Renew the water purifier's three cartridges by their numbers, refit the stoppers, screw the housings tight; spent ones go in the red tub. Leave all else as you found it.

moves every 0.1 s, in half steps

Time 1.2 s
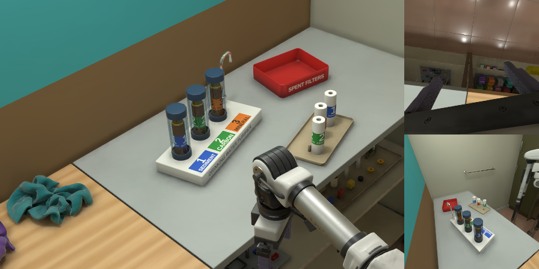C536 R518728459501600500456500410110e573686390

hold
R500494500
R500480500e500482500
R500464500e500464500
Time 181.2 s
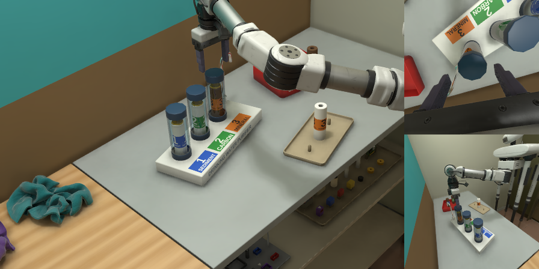C536 R493717639500600500419500441077e535676561

R498560496
R499570498
R497566499
R500552500
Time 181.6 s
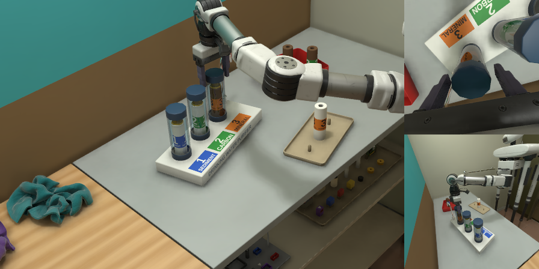C536 R493731639500600500419500441077e534683559

R500532500
R500514500
R500504500
hold
hold
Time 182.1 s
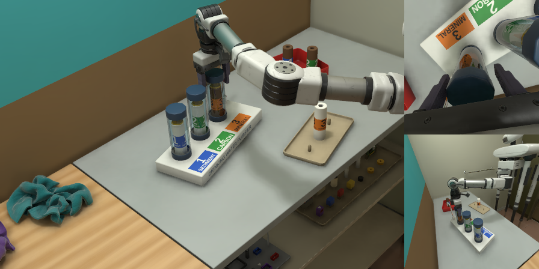C536 R493735639500600500419500441077e533685558

R501500502
R503500501
R503500501
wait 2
R500500500500500500460
R500500500500500500460
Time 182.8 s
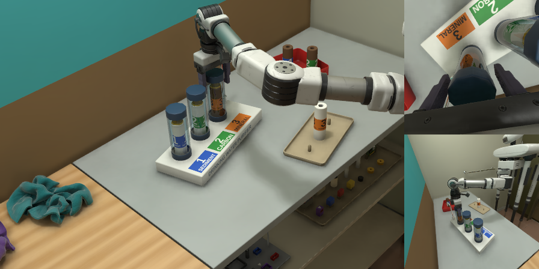C536 R493735639500600500419500441077e533685558

R500500500500500500460
hold
R500500500500500500460
R500500500500500500460
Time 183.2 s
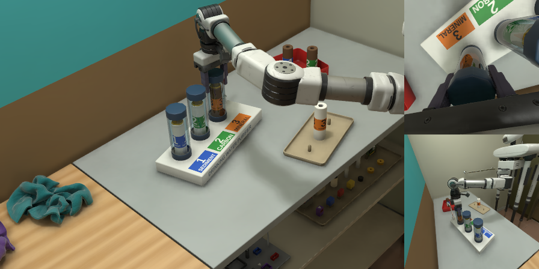C536 R493735639500600500419500441058e533685558

R500500500500500500490
R500500500500500500490
R500500500500488500490
R501500502500466500500
R501500502500438500500
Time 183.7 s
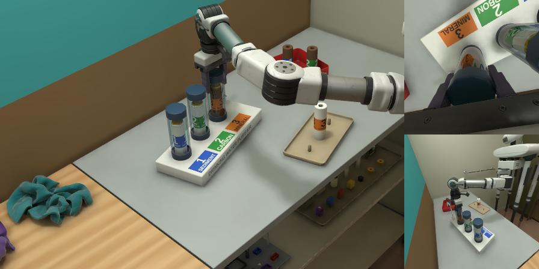C536 R493735639500600500430500429058e533685558

R501500502500412500500e500502500
R500500500500394500500
R500500500502390499500
R500500500502390499500
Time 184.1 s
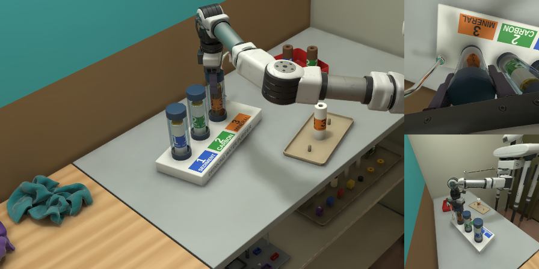C536 R493735639500600499497499400058e533685558

R501500502502390499500
R501500502502390499500
R501500502502390499500
R501500502502390499500
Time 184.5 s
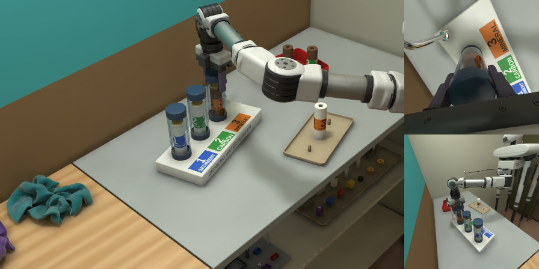C536 R493735639500600499562499422058e534683559

R501500502504390500500
R501500502504390500500
R501498502503390501500
R501498502503390501500
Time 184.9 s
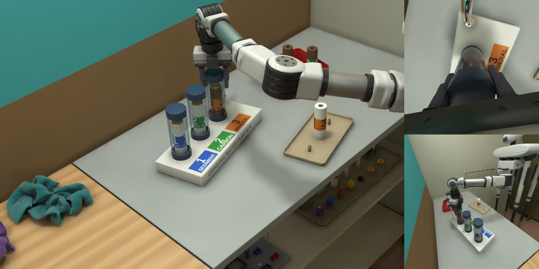C536 R493735639500600499600500500058e534681559

R501498502503390501500
R501498502503390501500
R501498502503390501500
R501498502502390499500
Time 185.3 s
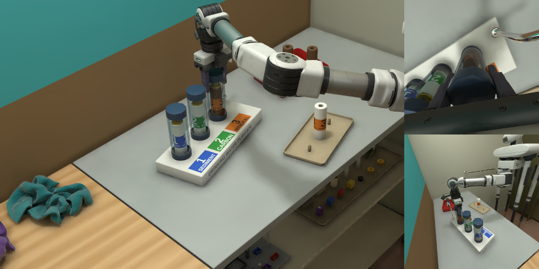C536 R493735639500600499569501572058e534679559

R501498502502390499500
R501498502502390499500
R501498502502390499500
R501498502503390501500
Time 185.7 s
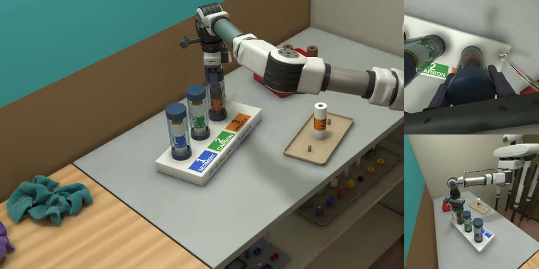C536 R493735639500600499506501600058e535677559

R501498502503390501500
R501498502503390501500
R502498504503390501500
R502498504503392501500
